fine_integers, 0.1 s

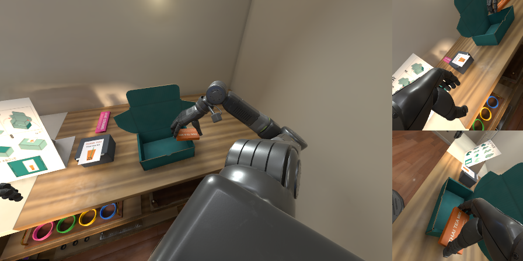R 297 -382 921, 0 -1 -100, 76 65 -1, 96, tips 15 -10 124, 21 103 125, 4 102 125, -13 102 122, -28 98 105. L 503 134 953, 7 -12 -99, -43 89 -14, 52, tips 15 -13 124, 21 -80 126, 4 -80 125, -12 -80 122, -27 -83 109. Base. Head -56 46. Camera 60 -68 1371, 36 -58 -73, -82 -56 4
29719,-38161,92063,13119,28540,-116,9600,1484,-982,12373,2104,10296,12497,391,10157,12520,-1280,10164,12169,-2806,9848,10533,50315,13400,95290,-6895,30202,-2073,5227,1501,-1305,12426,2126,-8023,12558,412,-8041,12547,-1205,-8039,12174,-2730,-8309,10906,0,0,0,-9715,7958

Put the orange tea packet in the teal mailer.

34077,-34680,91865,11451,29209,32,8212,1400,283,12681,2105,9901,12608,418,9617,12610,-1254,9860,12227,-2803,9835,10539,50328,13401,95287,-6899,30215,-2103,5271,1485,-1319,12427,2131,-8040,12559,415,-8060,12551,-1202,-8058,12176,-2717,-8294,10959,12,2,1,-9704,7958
